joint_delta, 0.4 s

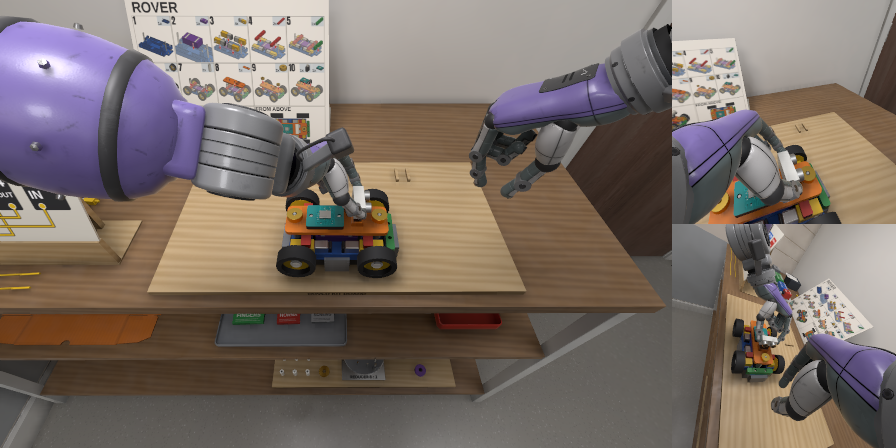R joints 136 72 -96 121 103 -58 -8, 452 -189 1005, 0 0 -100, 57 82 0, 7, tips 15 31 125, 16 62 126, 6 44 74, -10 40 66. L joints 133 35 -115 122 40 -47 122, 499 -30 930, 0 -51 -86, -100 2 -1, 25, tips 18 -19 124, 16 -74 125, 6 -45 63, -10 -44 56. Torso joints 380. Base. Head 0 50. Camera 178 0 1255, 64 0 -77, 0 -100 0

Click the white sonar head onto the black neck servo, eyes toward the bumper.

R500500500499501500500500t500500500i500500500m500500500r500500500 L501499500499509499496485t499469491i503530491m500500500r500500500 B500500500
